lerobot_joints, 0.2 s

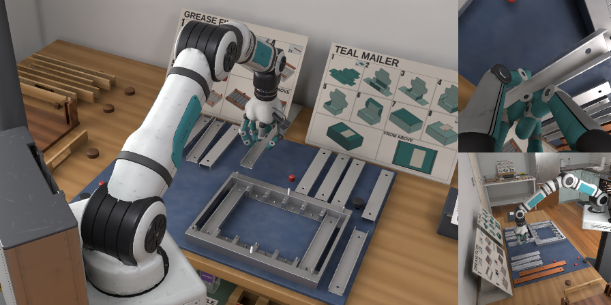R joints -36 53 70 0 57 -89, 603 392 874, 0 0 -100, -57 82 0, 35, tips 0 -22 148, -20 7 92, 16 22 148, -15 23 148, 14 4 120. Torso joints 663. Base. Camera -183 -720 1833, 42 69 -59, 87 -50 4
{"j1.pos": -35.7, "j2.pos": 52.6, "j3.pos": 70.1, "j4.pos": 0.0, "j5.pos": 56.9, "j6.pos": -89.3, "grip.pos": 22, "thumb_x.pos": 0.0, "thumb_y.pos": -21.9, "thumb_z.pos": 147.7, "index_x.pos": -19.8, "index_y.pos": 7.1, "index_z.pos": 91.9, "middle_x.pos": 15.5, "middle_y.pos": 22.4, "middle_z.pos": 147.5, "ring_x.pos": -14.9, "ring_y.pos": 22.7, "ring_z.pos": 147.5, "little_x.pos": 13.6, "little_y.pos": 4.4, "little_z.pos": 119.6, "t1.pos": 663.2, "forward.pos": 0.0, "left.pos": 0.0, "turn_left.pos": 0.0}

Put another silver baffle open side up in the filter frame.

{"j1.pos": -33.4, "j2.pos": 45.7, "j3.pos": 81.1, "j4.pos": -1.8, "j5.pos": 52.9, "j6.pos": -90.5, "grip.pos": 13, "thumb_x.pos": 0.0, "thumb_y.pos": -5.0, "thumb_z.pos": 138.4, "index_x.pos": -19.7, "index_y.pos": 6.8, "index_z.pos": 92.7, "middle_x.pos": 11.4, "middle_y.pos": 9.6, "middle_z.pos": 141.9, "ring_x.pos": -10.2, "ring_y.pos": 10.5, "ring_z.pos": 142.1, "little_x.pos": 16.0, "little_y.pos": 5.2, "little_z.pos": 116.6, "t1.pos": 663.1, "forward.pos": -0.2, "left.pos": 0.1, "turn_left.pos": 0.0}
